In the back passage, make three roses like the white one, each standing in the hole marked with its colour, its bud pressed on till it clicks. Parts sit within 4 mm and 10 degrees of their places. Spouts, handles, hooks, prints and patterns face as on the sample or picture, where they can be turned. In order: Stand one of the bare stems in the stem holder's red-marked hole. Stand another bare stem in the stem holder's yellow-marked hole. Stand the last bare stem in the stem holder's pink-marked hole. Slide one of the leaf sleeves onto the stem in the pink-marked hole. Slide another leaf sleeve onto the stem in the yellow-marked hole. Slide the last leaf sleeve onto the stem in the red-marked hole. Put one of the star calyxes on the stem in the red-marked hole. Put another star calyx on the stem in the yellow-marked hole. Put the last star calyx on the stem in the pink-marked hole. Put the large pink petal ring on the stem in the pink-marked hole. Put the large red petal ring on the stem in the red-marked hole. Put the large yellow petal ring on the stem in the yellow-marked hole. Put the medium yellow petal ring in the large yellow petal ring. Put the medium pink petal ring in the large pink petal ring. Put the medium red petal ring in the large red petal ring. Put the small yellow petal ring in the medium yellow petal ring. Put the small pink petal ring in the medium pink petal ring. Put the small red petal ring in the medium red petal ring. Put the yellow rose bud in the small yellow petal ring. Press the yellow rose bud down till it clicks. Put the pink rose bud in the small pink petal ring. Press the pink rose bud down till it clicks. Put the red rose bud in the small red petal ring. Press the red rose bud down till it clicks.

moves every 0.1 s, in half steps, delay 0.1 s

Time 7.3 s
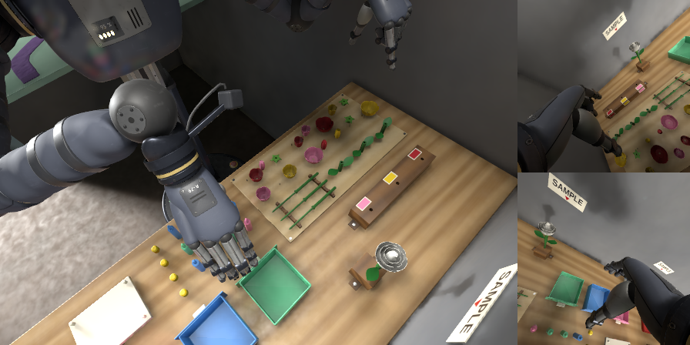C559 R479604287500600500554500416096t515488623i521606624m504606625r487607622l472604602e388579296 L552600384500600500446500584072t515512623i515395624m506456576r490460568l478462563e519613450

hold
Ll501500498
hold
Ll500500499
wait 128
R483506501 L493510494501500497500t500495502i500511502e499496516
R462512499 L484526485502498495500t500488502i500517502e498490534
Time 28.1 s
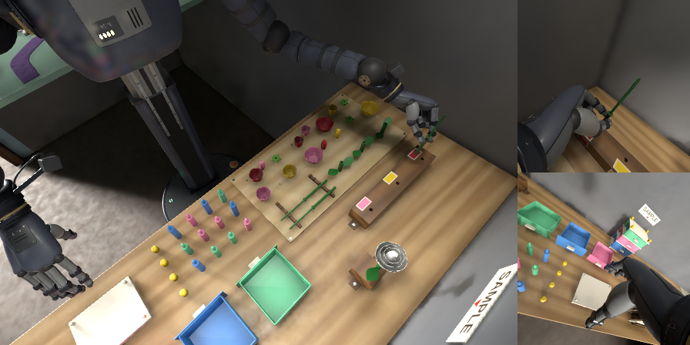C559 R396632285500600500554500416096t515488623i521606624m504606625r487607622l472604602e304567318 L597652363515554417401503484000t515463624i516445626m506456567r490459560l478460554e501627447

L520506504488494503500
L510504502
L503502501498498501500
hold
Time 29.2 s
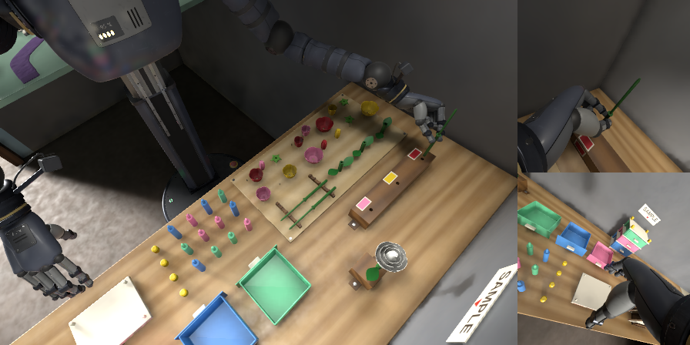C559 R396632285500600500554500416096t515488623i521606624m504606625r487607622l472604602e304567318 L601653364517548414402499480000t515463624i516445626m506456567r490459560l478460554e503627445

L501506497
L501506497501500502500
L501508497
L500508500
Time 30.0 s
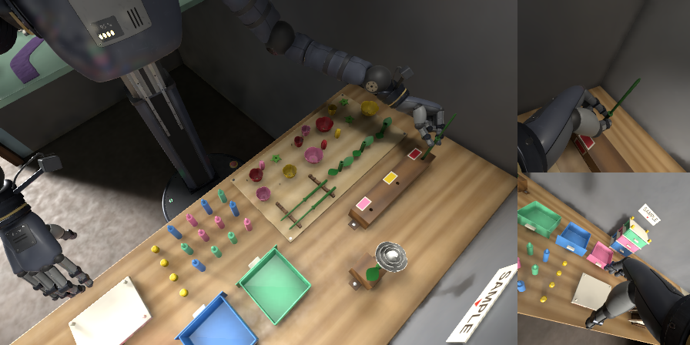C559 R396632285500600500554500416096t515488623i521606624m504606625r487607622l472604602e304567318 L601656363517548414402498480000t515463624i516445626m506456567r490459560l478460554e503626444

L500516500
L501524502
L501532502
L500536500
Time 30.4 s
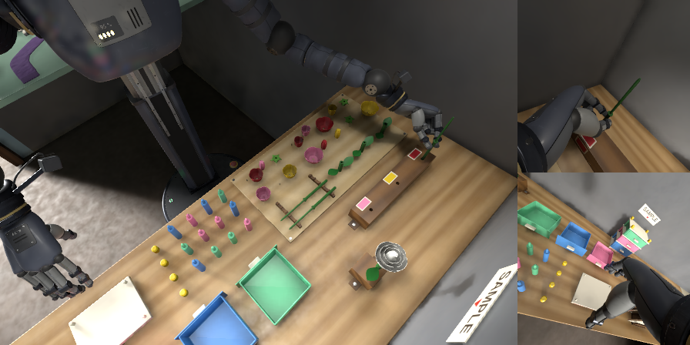C559 R396632285500600500554500416096t515488623i521606624m504606625r487607622l472604602e304567318 L601659363517549414402498480000t515463624i516445626m506456567r490459560l478460554e504626444

L498530501
L500520500
L500510500
hold
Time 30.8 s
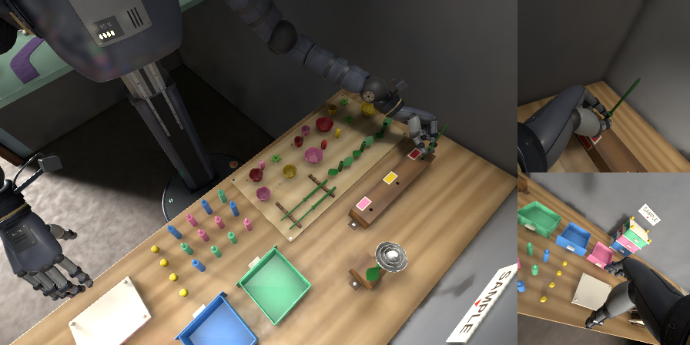C559 R396632285500600500554500416096t515488623i521606624m504606625r487607622l472604602e304567318 L601666363517548414402498480000t515463624i516445626m506456567r490459560l478460554e505625443

hold
Lt501497499i501503499
Lt499500500i500501500
Lt500502500i500499500
Lt500503500i499497500
Lt500504500i499496500
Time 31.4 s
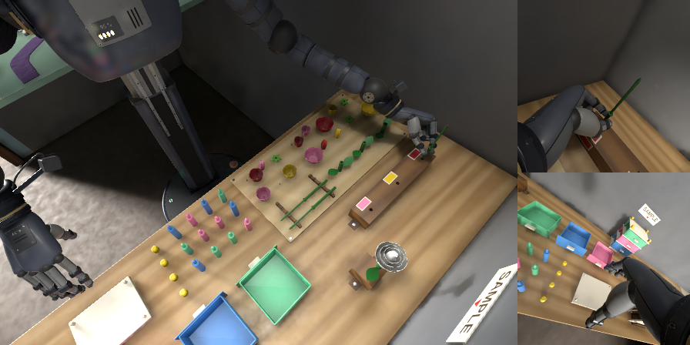C559 R396632285500600500554500416096t515488623i521606624m504606625r487607622l472604602e304567318 L601666363517548414402498480000t515465625i516444626m506456567r490459560l478460554e505625443

Lt500507500i499490500m500500502r500500502l500500501
Lt500505500i499492499m500500505r500500504l500500502
Lm500500505r500500504
Lm500500505r500500504l500500502
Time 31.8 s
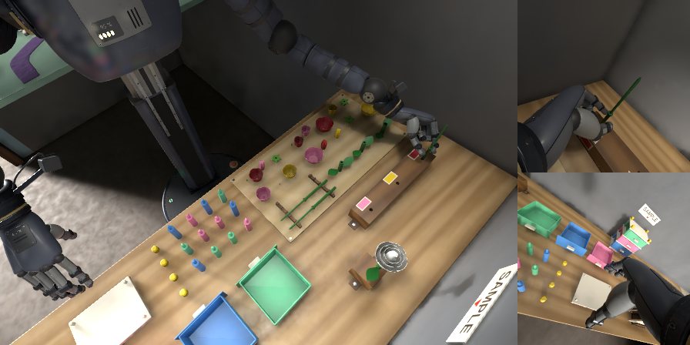C559 R396632285500600500554500416096t515488623i521606624m504606625r487607622l472604602e304567318 L601666363517549414402498480009t515471625i515437626m506456569r490459561l478460555e505625443

Lm500500502r500500502
L499494507m500500502r500500502l500500502
L498486519
L488476532504502498500
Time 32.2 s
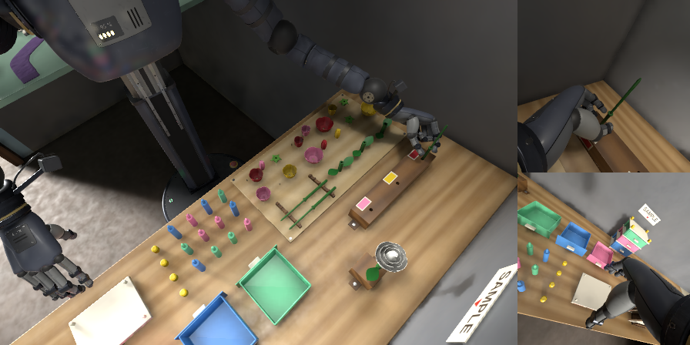C559 R396632285500600500554500416096t515488623i521606624m504606625r487607622l472604602e304567318 L601666363517549414402498480011t515472625i515434625m507456573r490459565l478460557e505625444

L476468539510504498500l501500501
L463470525518506496500e468510536
L452484500525508493500e466516513
L447496480530510493500l500501501
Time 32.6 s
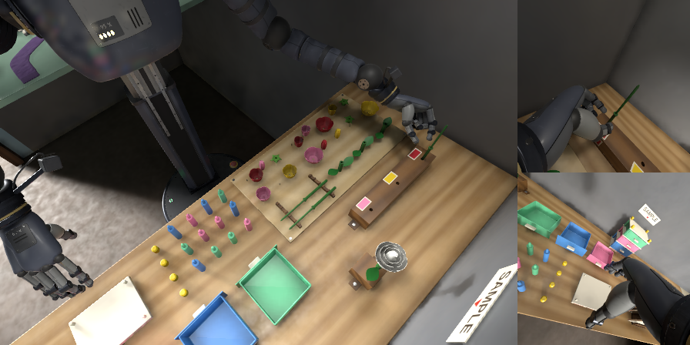C559 R396631285500600500554500416096t515488623i521606624m504606625r487607622l472604602e304567318 L595660370515557419401502483011t515472625i515434625m507456574r490459566l479460559e498628452

L445502475532510492500
L446500474533510490500
L445500476533512490500
L445500476533514491500
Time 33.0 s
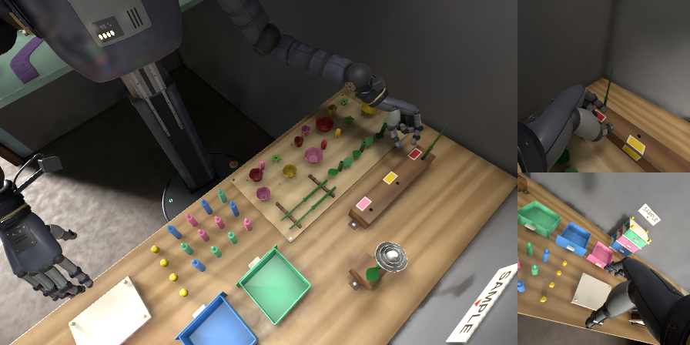C559 R396632285500600500554500416096t515488623i521606624m504606625r487607622l472604602e304567318 L583660365514573434401512492011t515472625i515434625m507456574r490460566l478461559e492632449

L445502475532514492500
L446502474532514492500
L446502474532514492500
L446502474531514490500
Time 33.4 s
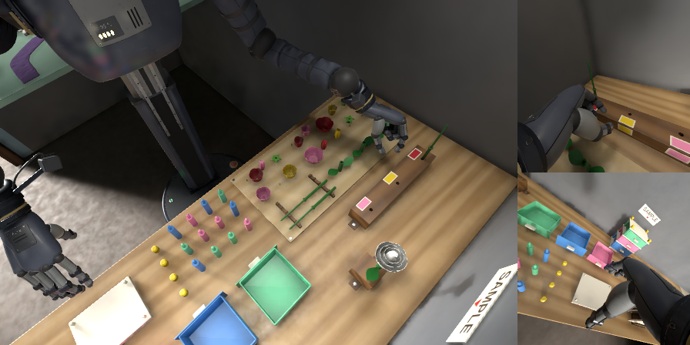C559 R396632285500600500554500416096t515488623i521606624m504606625r487607622l472604602e304567318 L572661361513587452402518506011t515472625i515434625m507456574r490460566l478461559e490633447

L447502476531514490500e502502490
L447500476531516490500e507500490
L449500475532516492500e507500486
L450502477530516493500
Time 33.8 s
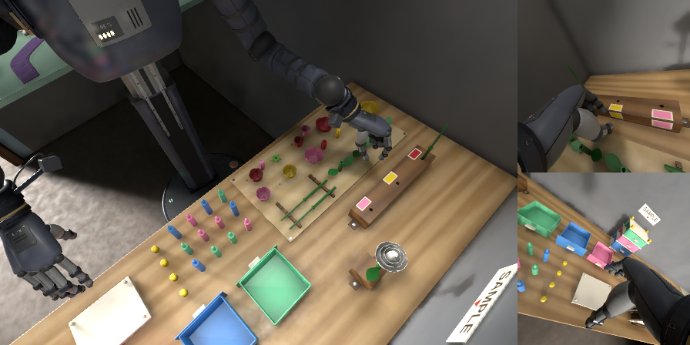C559 R396632285500600500554500416096t515488623i521606624m504606625r487607622l472604602e304567318 L560662356515595472405522521011t515472625i515434625m507456574r490460566l478461559e490633444

L450502477529518491500
L448504477529518491500
L448504477530518493500
L451502478528520494500
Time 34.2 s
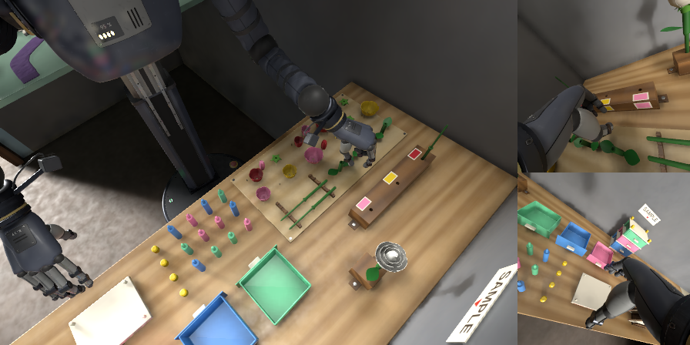C559 R396632285500600500554500416096t515488623i521606624m504606625r487607622l472604602e304567318 L549662352519598491410521538011t515472625i515434625m507456574r490460566l478461559e491634440

L453504478528522494500
L453504479527522492500
L453504479527520492500
L453502479528520494500
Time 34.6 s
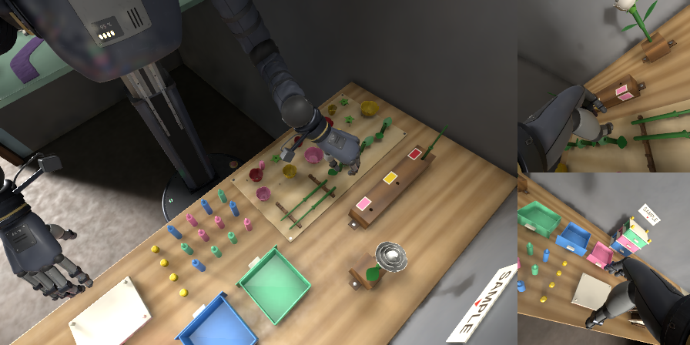C559 R396632285500600500554500416096t515488623i521606624m504606625r487607622l472604602e304567318 L540663348523597506417516553011t515472625i515434625m507456574r490460566l478461559e491633436

L453504479528522494500e507496468
L450508477528522494500e505496467
L445512476528520494500
L445518476524516494500
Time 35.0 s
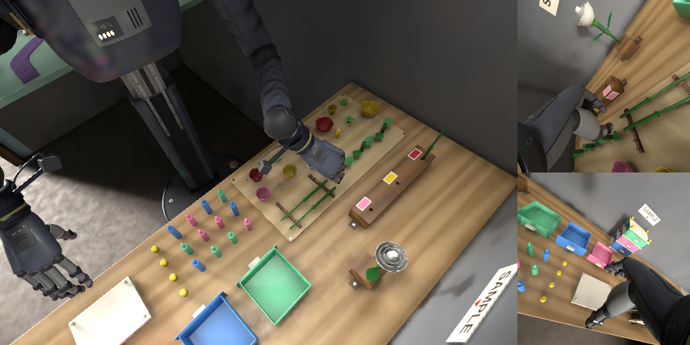C559 R396631285500600500554500416096t515488623i521606624m504606625r487607622l472604602e304567318 L529664343531592524429506570011t515472625i515434625m507456574r490460566l478461559e492633427

L449524479515512495500
L458524486510508498500
L474518490
L487510495
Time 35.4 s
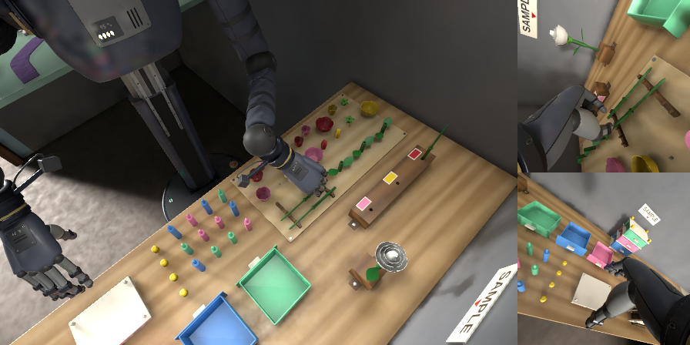C559 R396632285500600500554500416096t515488623i521606624m504606625r487607622l472604602e304567318 L519669340536588532435500576011t515472625i515434625m507456574r490460566l478461559e488634423

hold
L500502500
hold
hold
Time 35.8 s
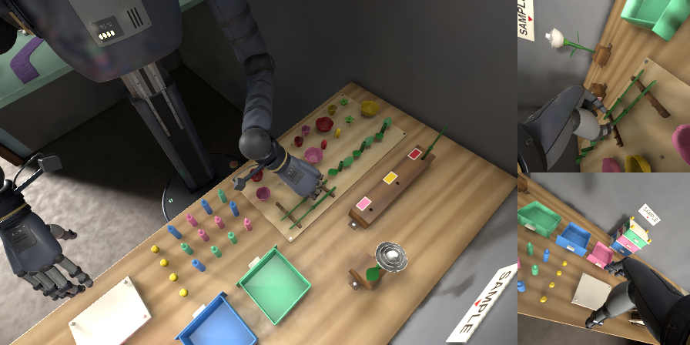C559 R396632285500600500554500416096t515488623i521606624m504606625r487607622l472604602e304567318 L518670339536588532435500576011t515472625i515434625m507456574r490460566l478461559e487634423

hold
L500512500
L499524498
L499536498
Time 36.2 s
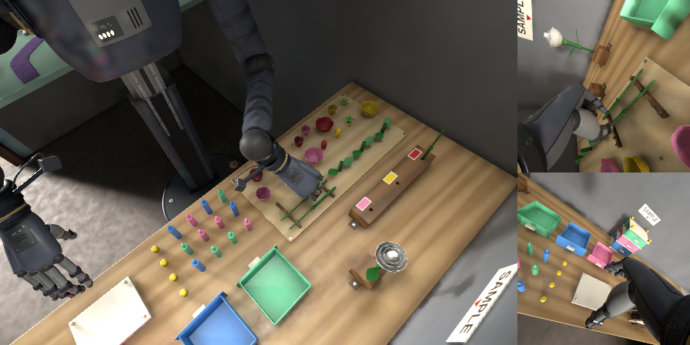C559 R396632285500600500554500416096t515488623i521606624m504606625r487607622l472604602e304567318 L518672339536588532435500576011t515472625i515434625m507456574r490460566l478461559e487634423

L499542498
L499536498
L499526498498500501500
L500514500
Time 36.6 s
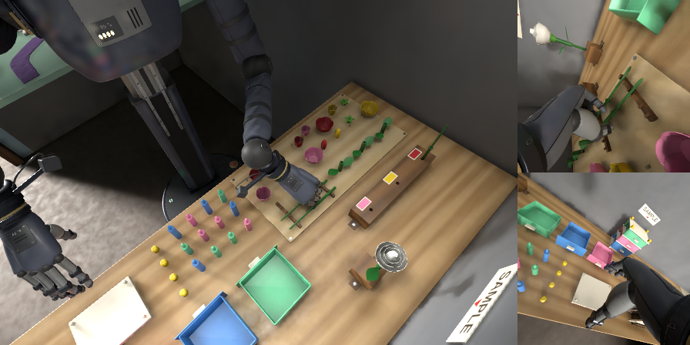C559 R396632285500600500554500416096t515488623i521606624m504606625r487607622l472604602e304567318 L518680338536588531434500576011t515472625i515434625m507456574r490460566l478461559e486635423

hold
hold
Lt500495500i500503500
Li500504500
Lt500495500i500504500
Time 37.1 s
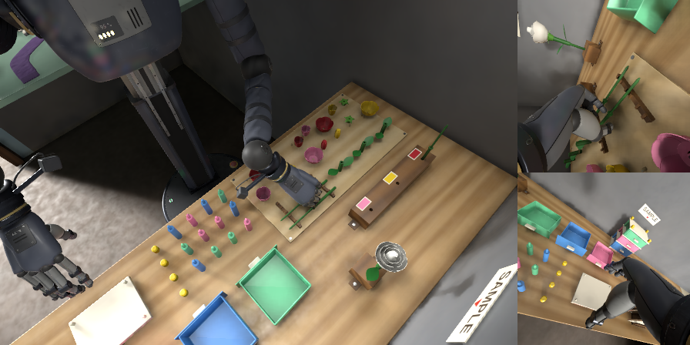C559 R396632285500600500554500416096t515488623i521606624m504606625r487607622l472604602e304567318 L518680338536588531434500576010t515471625i515435625m507456574r490460566l478461559e485635423

Lt500495500i500504500
Lt500495500i500504500
Lt500495500i500505500
Lt500495500i500505500
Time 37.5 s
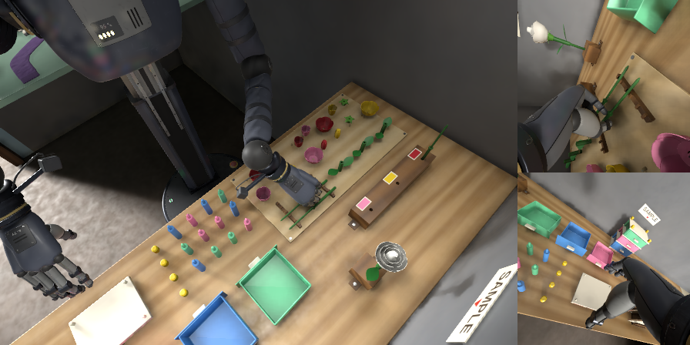C559 R396632285500600500554500416096t515488623i521606624m504606625r487607622l472604602e304567318 L518680338536588531434500576000t515464625i516440625m507456574r490460566l478461559e485635423

Lt500495500i501505500
Lt500497499i500503499
Lt501494497i501506497m500500497r500500497l501500498
hold
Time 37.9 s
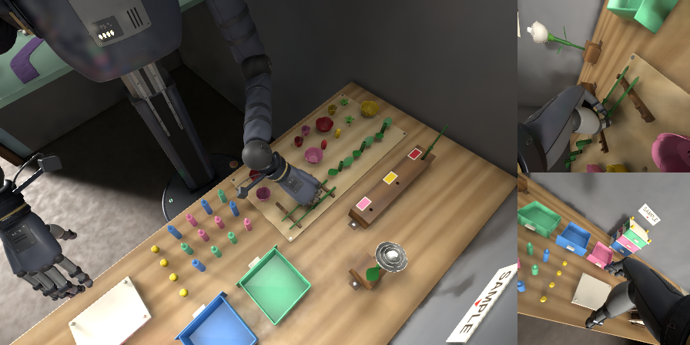C559 R396632285500600500554500416096t515488623i521606624m504606625r487607622l472604602e304567318 L518680338536588531434500576000t515462625i516442626m506456574r490460566l478461559e485635423

Lt501491498i501508498m500500497r500500497l501500497
L500496500m500500497r500500497
L500484500m500500497r500500497l500500498
L503468501
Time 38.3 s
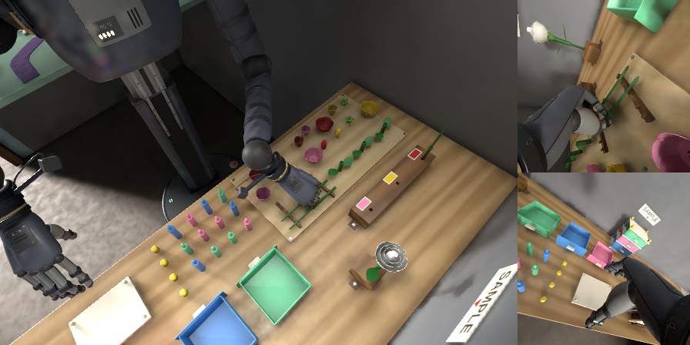C559 R396632285500600500554500416096t515488623i521606624m504606625r487607622l472604602e304567318 L518680338536588531434500576000t515461625i516443626m507456570r490460562l479461556e486635423

L510452502492496501500m500500497r500499498l500499498
L520444504483490506500e517496514
L529446506476486511500
L534452507473486512500
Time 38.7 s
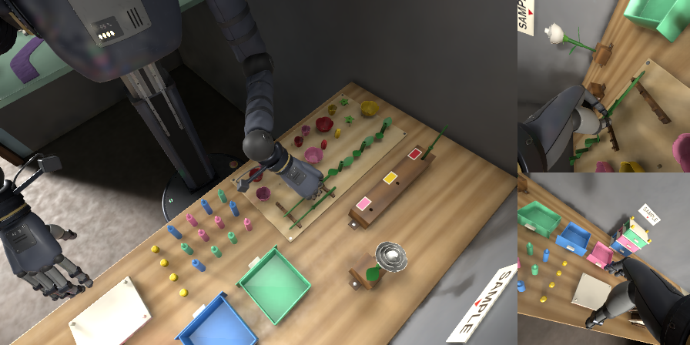C559 R396632285500600500554500416096t515488623i521606624m504606625r487607622l472604602e304567318 L521669339532591525431505572000t515461625i516443626m507456567r490459560l479460554e488634425

L538462507470486511500
L540466506470484511500
L541470508470484511500
L543472507470486511500
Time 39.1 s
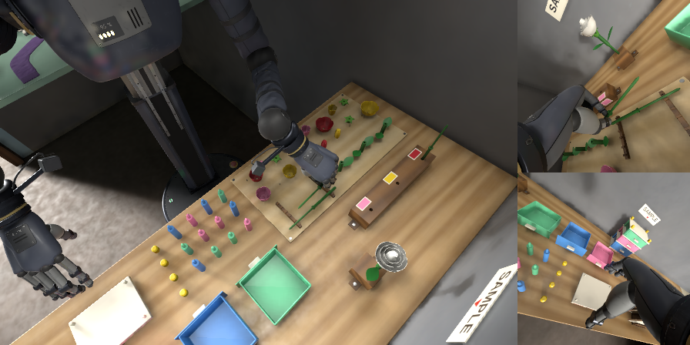C559 R396632285500600500554500416096t515488623i521606624m504606625r487607622l472604602e304567318 L529661339522597507423513562000t515461625i516443626m507456567r490459560l479460554e490634431

L544476509470486511500
L544478509472484511500
L544480509472484511500
L543482507470486511500
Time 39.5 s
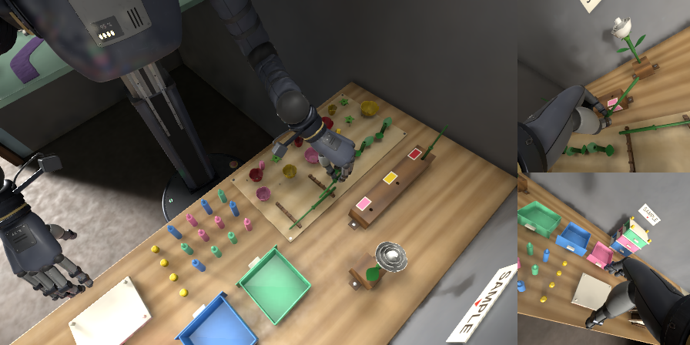C559 R396631285500600500554500416096t515488623i521606624m504606625r487607622l472604602e304567318 L538656340514598487415519549000t515461625i516443626m507456567r490459560l479460554e490634435

L545484506470486511500
L545484508470484511500
L545486508470484511500
L544488509470486511500e499500513
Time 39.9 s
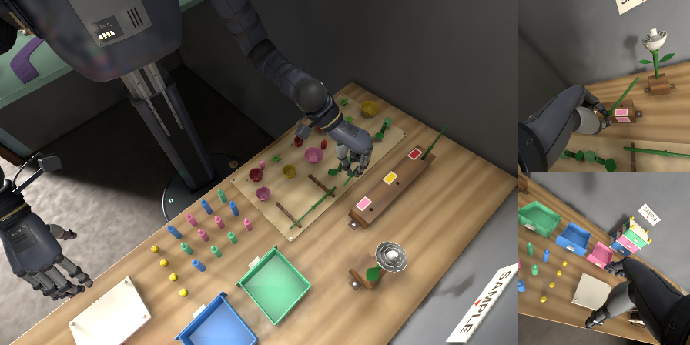C559 R396632285500600500554500416096t515488623i521606624m504606625r487607622l472604602e304567318 L547653341508594467408520535000t515461625i516443626m507456567r490459560l479460554e489634438

L544492509470486511500e500500511
L545494508470484511500e496500506
L545494506470484511500
L545496508472486511500
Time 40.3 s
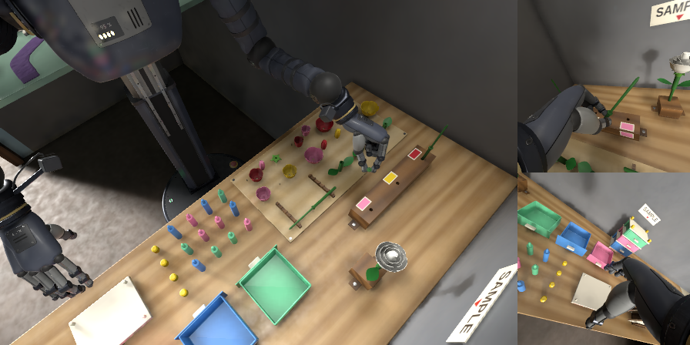C559 R396631285500600500554500416096t515488623i521606624m504606625r487607622l472604602e304567318 L557650342505585447404519520000t515461625i516443626m507456567r490459560l479460554e489634440

L544498509472486511500
L545500508470484511500
L545504506470484511500
L545506506470484511500
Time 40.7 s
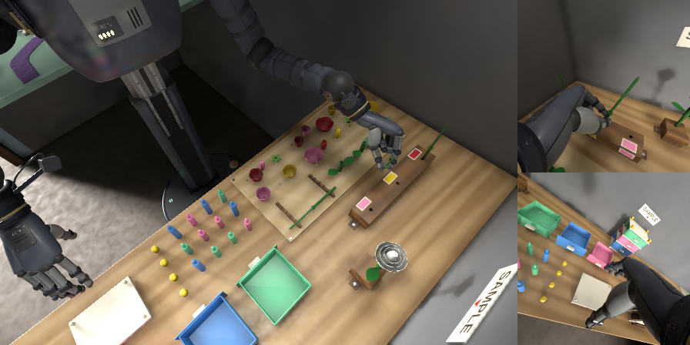C559 R396632285500600500554500416096t515488623i521606624m504606625r487607622l472604602e304567318 L565650343505573432401514507000t515461625i516443626m507456567r490459560l479460554e488634439

L543508507470484511500
L540510506472486511500
L537510505474486510500
L530510504477488508500
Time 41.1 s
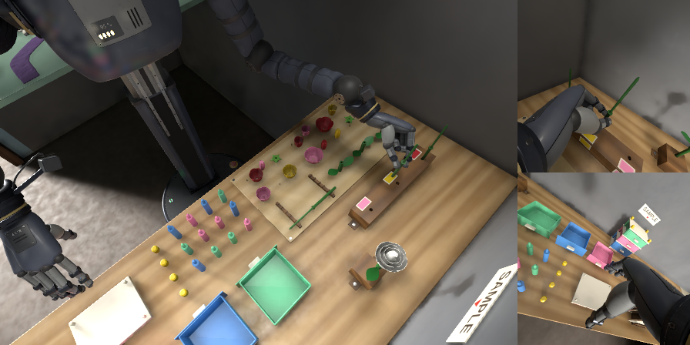C559 R396632285500600500554500416096t515488623i521606624m504606625r487607622l472604602e304567318 L575651344508557419400506494000t515461625i516443626m507456567r490459560l479460554e487635437

L521508503485492505500
L512506501493496503500
hold
hold
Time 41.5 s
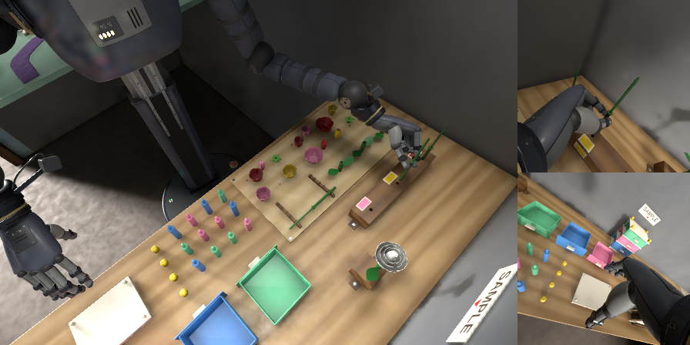C559 R396632285500600500554500416096t515488623i521606624m504606625r487607622l472604602e304567318 L580652345511547413401500487000t515461625i516443626m507456567r490459560l479460554e488635435

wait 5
L497502499
L497506499
L497508499498500501500
L497508499
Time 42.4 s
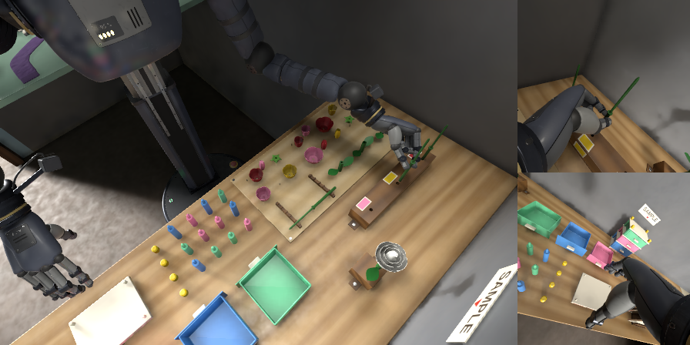C559 R396632285500600500554500416096t515488623i521606624m504606625r487607622l472604602e304567318 L579653344511547413401500487000t515461625i516443626m507456567r490459560l479460554e487635434

L497510499
L500510500
L500508500
L500506500
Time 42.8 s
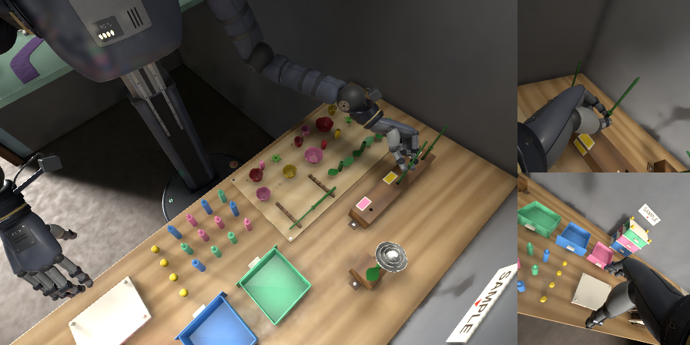C559 R396632285500600500554500416096t515488623i521606624m504606625r487607622l472604602e304567318 L579655344511547412401500487000t515461625i516443626m507456567r490459560l479460554e487635434

L500506500
L500508500
L500514500
L500522500
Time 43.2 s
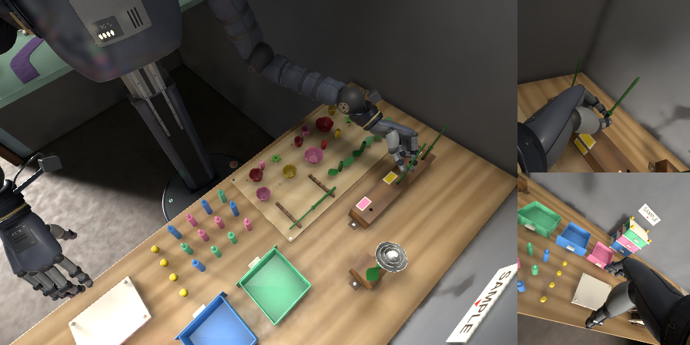C559 R396632285500600500554500416096t515488623i521606624m504606625r487607622l472604602e304567318 L579657344511547412401500487000t515461625i516443626m507456567r490459560l479460554e487635434

L500532500
L501536502
L501530502
L500522500
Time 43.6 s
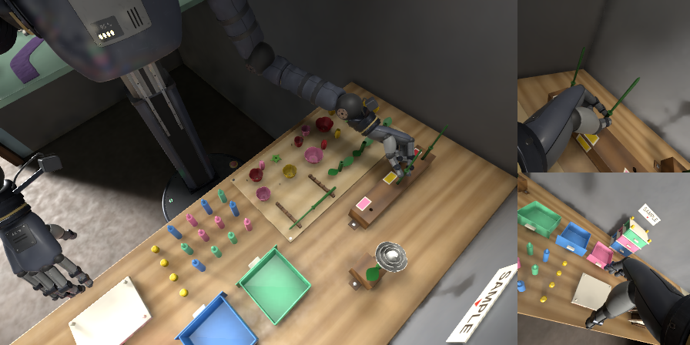C559 R396632285500600500554500416096t515488623i521606624m504606625r487607622l472604602e304567318 L579663344511547412401500487000t515461625i516443626m507456567r490459560l479460554e488635434

hold
hold
hold
Lt501494498i501506498
Lt500498499i500502499
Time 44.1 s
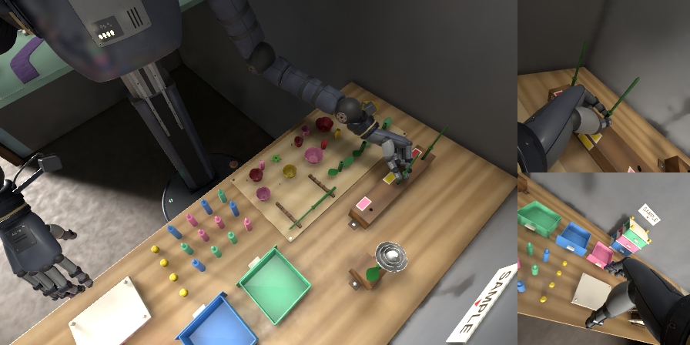C559 R396632285500600500554500416096t515488623i521606624m504606625r487607622l472604602e304567318 L579666344511547412401500487000t515461625i516443626m507456567r490459560l479460554e488635434

Lt500501500i500499500
Lt500502500i500498500
Lt500503500i499497500
Lt500504500i499496500
Lt500510500i499492500m500500502r500500502l500500502
Lt500508500i499495500r500501504l500501504
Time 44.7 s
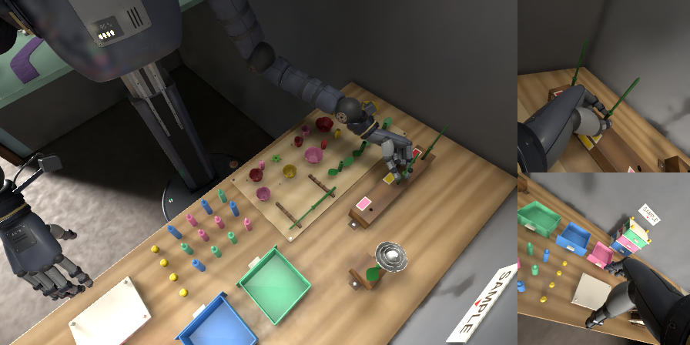C559 R396632285500600500554500416096t515488623i521606624m504606625r487607622l472604602e304567318 L579666344511547412401500487003t515465625i515439626m507456567r490459560l479460554e488635434

Lt500505499r500501505l500501504
Lm500500502
Ll500500502
Li500500499m500500502r500500501
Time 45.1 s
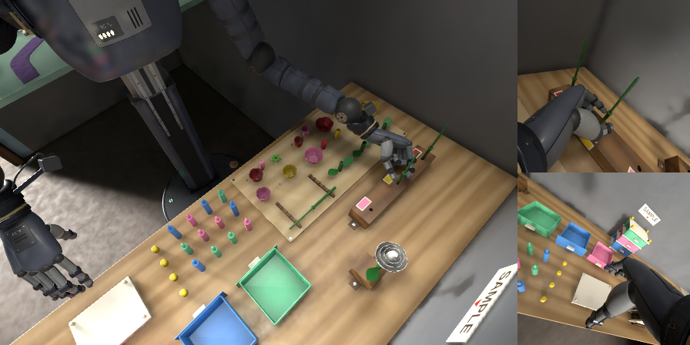C559 R396632285500600500554500416096t515488623i521606624m504606625r487607622l472604602e304567318 L579666344511547412401500487011t515472624i515435626m507456569r490460564l478461558e488635434

L499500503m499500502r500500501
L498490514m499500502
L495480528502500499500m500500502
L489472538507502497500m500500502
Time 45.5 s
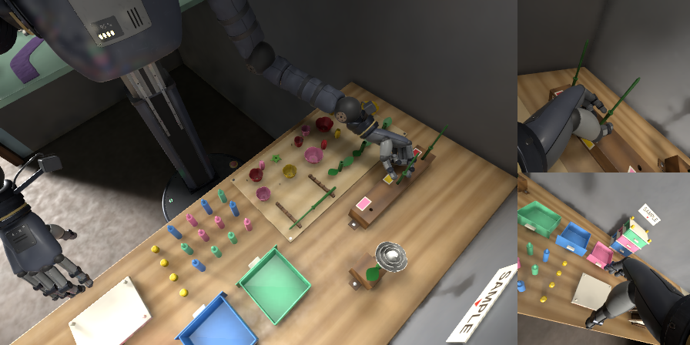C559 R396632285500600500554500416096t515488623i521606624m504606625r487607622l472604602e304567318 L579665345511547412401500487011t515472624i515435625m506456571r490460566l478461559e488635435

L477470537515504495500m500500502
L471478518525506493500m500500502
L464492494532508492500
L464498483533510491500e490504493
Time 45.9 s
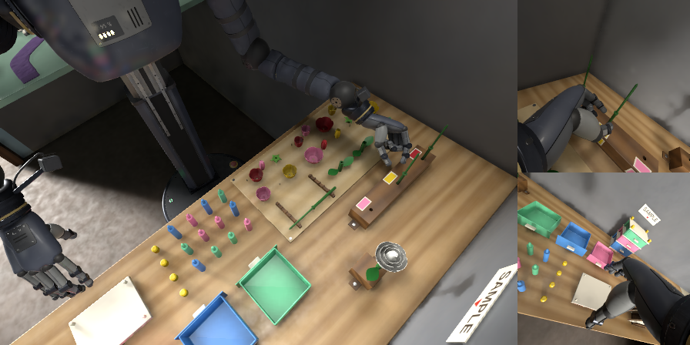C559 R396631285500600500554500416096t515488623i521606624m504606625r487607622l472604602e304567318 L574660352510559420401505491011t515472624i515434625m506457574r490460566l478461559e482636440

L463500482534510489500e494502492
L463500482534510489500
L463500482533510490500
L464500483533512490500
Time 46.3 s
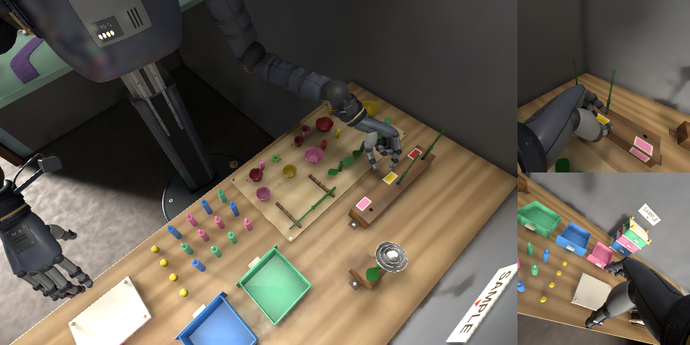C559 R396631285500600500554500416096t515488623i521606624m504606625r487607622l472604602e304567318 L566660349510576436401514501011t515472624i515434625m506457574r490460566l478461559e481637438

L464502483533512491500
L463502482533512491500
L463502482533514490500
L464500483533516490500
